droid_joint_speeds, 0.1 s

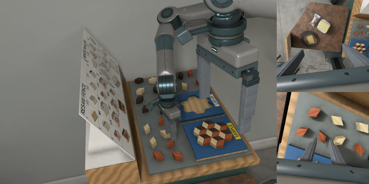R joints 78 43 -108 101 -105 66 -116, 570 -250 79, 0 0 -100, -3 -100 0, 39. L joints 121 31 -102 82 -65 98 -130, 646 198 549, 0 0 -100, 0 -100 0, 128. Torso joints 926. Base. Camera 965 610 955, -26 -79 -56, -91 39 -13

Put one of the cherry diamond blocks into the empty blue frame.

[-0.14, -0.13, 0.01, -0.23, -0.03, -0.09, 0.11, 0.69, 0.00, 0.00, 0.00, -0.01, 0.00, 0.00, 0.00, 0.00, -0.001, 0.000, 0.000, 0.00]
